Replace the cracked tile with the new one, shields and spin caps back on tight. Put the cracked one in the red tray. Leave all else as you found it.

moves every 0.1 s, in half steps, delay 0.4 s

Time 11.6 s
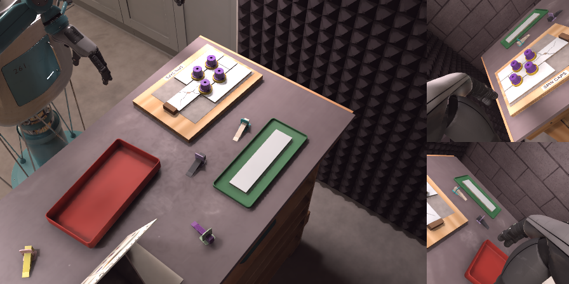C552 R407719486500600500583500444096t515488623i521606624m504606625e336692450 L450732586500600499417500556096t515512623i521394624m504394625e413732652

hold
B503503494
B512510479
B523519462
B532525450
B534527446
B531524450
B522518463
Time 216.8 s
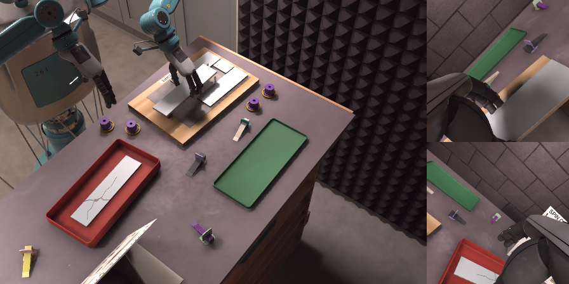C552 R414720467500600500569500428096t515488623i521606624m504606625e337691447 L466762509501600499422501563053t515487625i524419626m507419625e463707597

L496498501487500483500t502479497i500510499m499510498
L495500504484500480500
L495502504484500482500
L496508501490500488500
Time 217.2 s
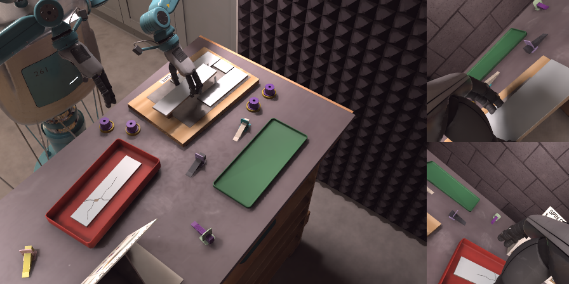C552 R414719467500600500569500428096t515488623i521606624m504606625e337691447 L466762509502600499423502563053t515487625i524419626m507419625e463707597

L498514501
L498514501
L497510503
L492504507500502500500
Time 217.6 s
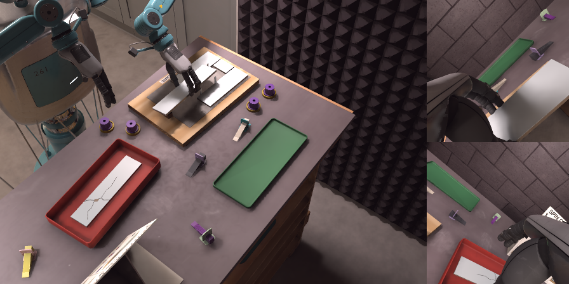C552 R414719467500600500569500428096t515488623i521606624m504606625e337691447 L466762509515598488424519562053t516487625i524419626m506419625e463710600

L490500509501502502500
L493502506509504510500
L500506500515506516500
L503508497514506521500
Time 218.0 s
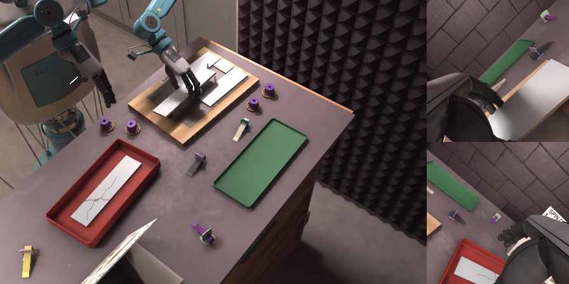C552 R414719467500600500569500428096t515488623i521606624m504606625e337691447 L465765510517598487424521562053t516487625i524419626m506419625e463711600

L503508497512504519500e498490492
L504512499505502515500e499498498
L502514499500502513500e500506508
L502514501496502509500e501510512
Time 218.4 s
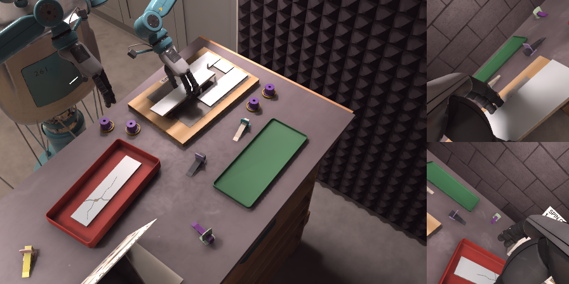C552 R414719467500600500569500428096t515488623i521606624m504606625e337691447 L464766511510599492425513565053t515487625i525419626m506419625e463711600

L502510501495500506500e499508511
L501506502
L500502500498500501500
hold
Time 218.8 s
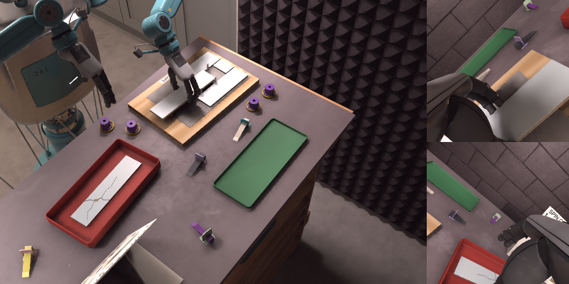C552 R414719467500600500569500428096t515488623i521606624m504606625e337691447 L464769511498600497426500567053t515487625i524419626m506419625e463711600

hold
hold
L500500500t501489499i499505500m500505500
Lt499500500i500501500m500501500
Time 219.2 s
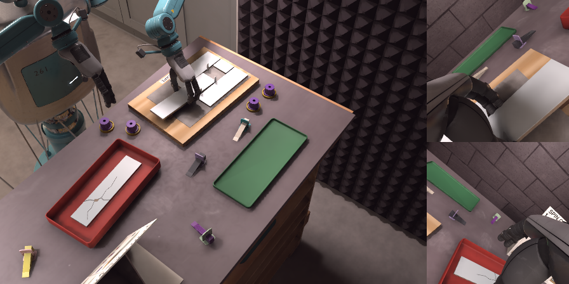C552 R414719467500600500569500428096t515488623i521606624m504606625e337691447 L464771511495600495426500567053t516487625i524419626m506419625e463712602

Lt500501500i500499500m500499500
Lt500501500i500498500m500498500
L498502501t500501500i500498500m500498500
Lt500502500i500497500m500497500
Lt500507500i500494500m500494500
Lt500506500i500496500m500495500
Lt500504500m500497500
hold
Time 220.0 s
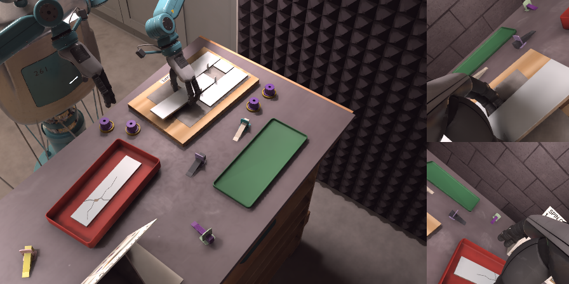C552 R414719467500600500569500428096t515488623i521606624m504606625e337691447 L464771511495600494426500567058t515489625i524416626m506416626e463712602

L491498490
L475496472498500501500
L459494452t500499500
L444492437e502478422
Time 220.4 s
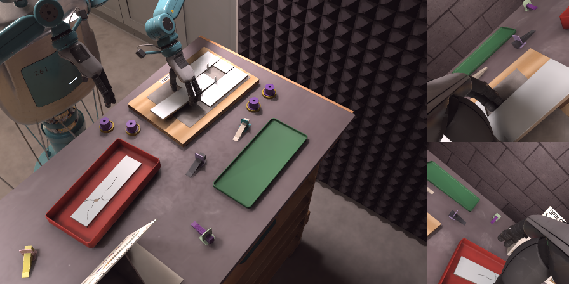C552 R414719467500600500569500428096t515488623i521606624m504606625e337691447 L464771511495600494426500567068t515495625i524412626m506411626e463712602

L445492439498500501500e496476422
L457492452e495484441
L473496472
hold
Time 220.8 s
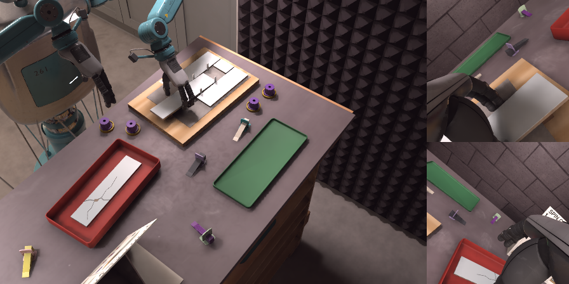C552 R414719467500600500569500428096t515488623i521606624m504606625e337691447 L458770503495600494426500567068t515495625i524412626m506411626e464711595

hold
L500498500
hold
L500500500t500497500i499503500m500505500
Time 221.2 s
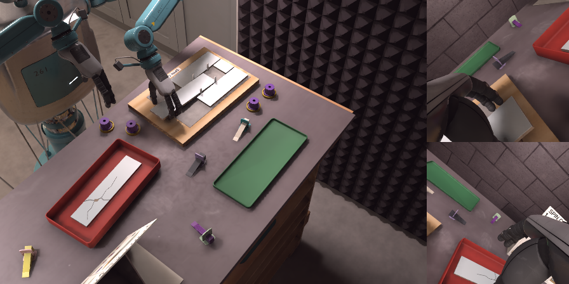C552 R414719467500600500569500428096t515488623i521606624m504606625e337691447 L450769495495600493426501567068t515495625i524412626m506411626e463707582

hold
Lt500497500i500503500m500505500
Lt500497500i500503500m500505500
Lt500497500i500503500m500505500
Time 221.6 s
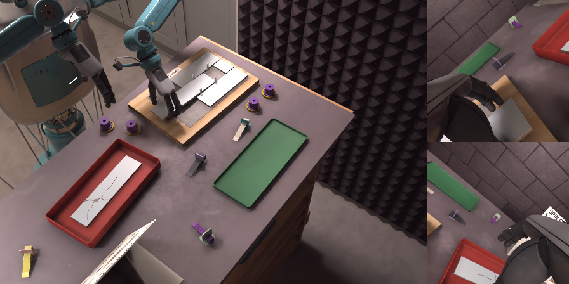C552 R414719467500600500569500428096t515488623i521606624m504606625e337691447 L450769495495600493426501567068t515495625i524412626m506412626e463707581

Lt500497500i500504500m500500499
Lt500496500i500504500
Lt500501500i500504500m500499500
Lt500500499i500501499m500501500
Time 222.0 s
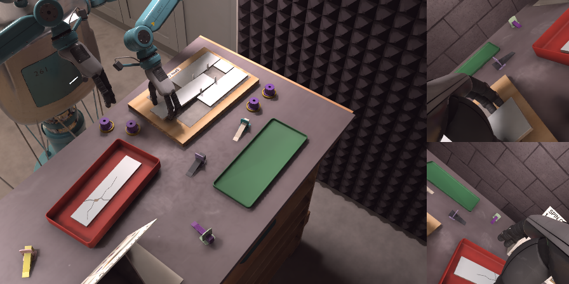C552 R414719467500600500569500428096t515488623i521606624m504606625e337691447 L450769495495600493426501567059t515491625i524416626m506418626e463707582

Lt500495500i500502500m500504500
Lt500490499i500503499m500505499
Lt500489499i500504499m500505499
L500498500t500489499i499506499m500506499
L498494501498500501500i499507500
L502492506498502501500
L506494513498504501500m500506499
L512500519500504500500
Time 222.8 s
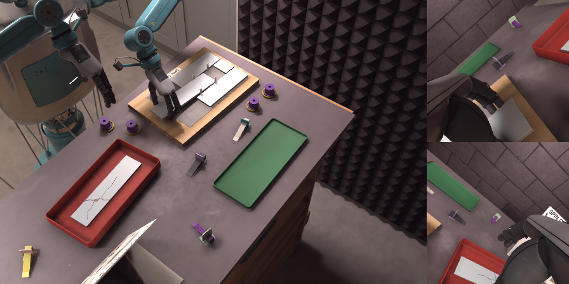C552 R414719467500600500569500428096t515488623i521606624m504606625e337691447 L450769495494600493426501567054t515488624i524419625m506419625e463707582

L517502524
L520502525502500499500
L521500523
L520502519502498499500
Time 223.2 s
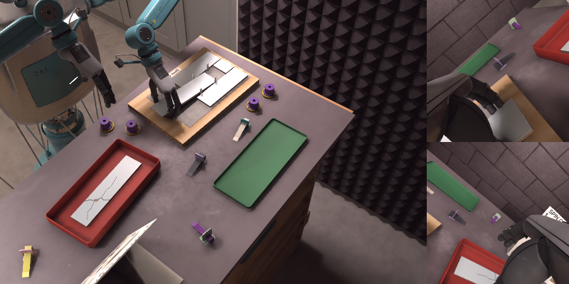C552 R414719467500600500569500428096t515488623i521606624m504606625e337691447 L450768496494599492427501569054t515488624i524420625m506420625e463708584

L520502517502496499500
L516502512
L510502505501498498500
L505504503
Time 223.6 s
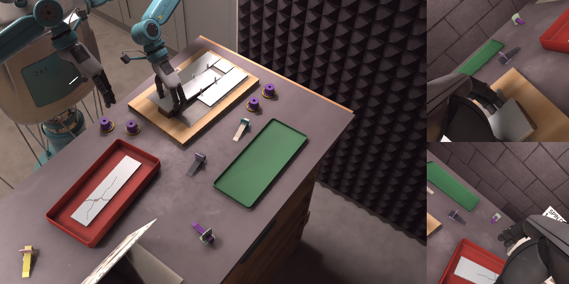C552 R414719467500600500569500428096t515488623i521606624m504606625e337691447 L455768501494600493428501569054t515488624i524420626m507420625e464709590

L500508500503500497500
L499512498507500494500
L499512498507500494500
L498510499505500494500
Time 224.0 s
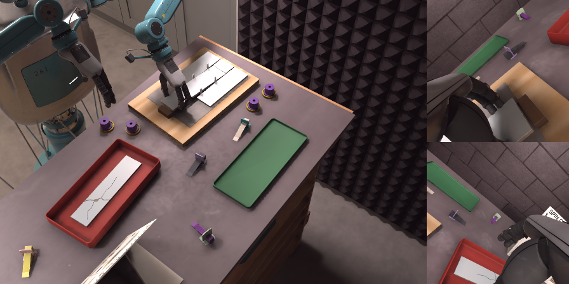C552 R414719467500600500569500428096t515488623i521606624m504606625e337691447 L458769503496600494426501568054t515488624i524420626m507420625e464710593

L498508499503500497500t502489499
L499506498
L500502500502500499500
hold
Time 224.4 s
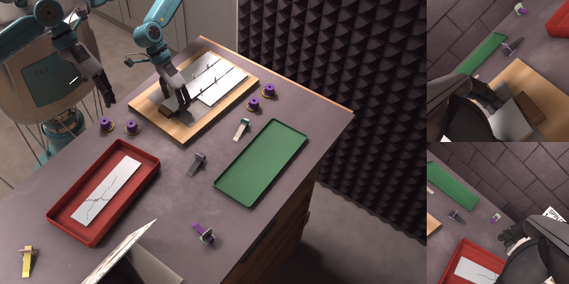C552 R414719467500600500569500428096t515488623i521606624m504606625e337691447 L458771503499600497426501568054t515488624i524420626m507420625e464710590

L500500500
hold
hold
L500502500t501492500i500504500m500504500
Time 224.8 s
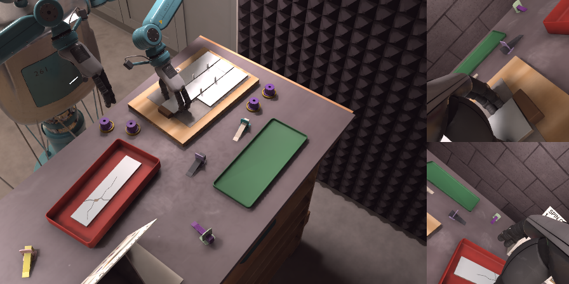C552 R414719467500600500569500428096t515488623i521606624m504606625e337691447 L457773503500600499426501568054t516489624i524420626m507420625e464710589

Lt500497500i500501500m500501500
L500500500t500501500i500499500m500499500
L500498500
L500494500e498488499
L498488501t500499500e498484499
L498478501e497488503
L500462500t500498500
L495448497
L467450479500510500500
